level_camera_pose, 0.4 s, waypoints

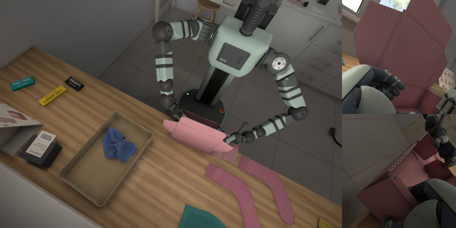R 141 894 405, -9 100 -4, 92 6 -39, 16, tips 13 26 103, 17 55 104, 3 55 104, -10 58 101. L 329 843 318, -87 11 47, 49 25 84, 40, tips 18 -14 104, 18 -67 105, 4 -67 105, -8 -67 102. Base. Camera 1664, 10 89 45, 99 -11 0
R535724351491600496592506461016t500500500i500500500m500500500r500500500 L582711330413511547549525584040t500500500i500500500m500500500r500500500 B500500500

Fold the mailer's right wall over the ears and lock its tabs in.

R533723346482595474590506458030t499492501i500505501m500504501r500503501 L582713330413510548549523584042t495501500r497500500
